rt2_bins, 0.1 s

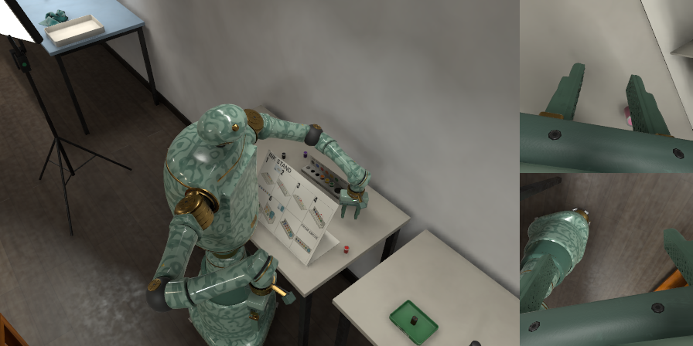R 353 -449 371, 0 0 -100, 0 -100 0, 110. L 490 222 84, -6 -13 -99, -96 -25 9, 44. Base. Camera 601 -1051 1541, -27 67 -70, 94 34 -3

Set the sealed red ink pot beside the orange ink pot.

0 128 128 128 128 128 128 0 132 110 128 122 123 117 153 128 128 128
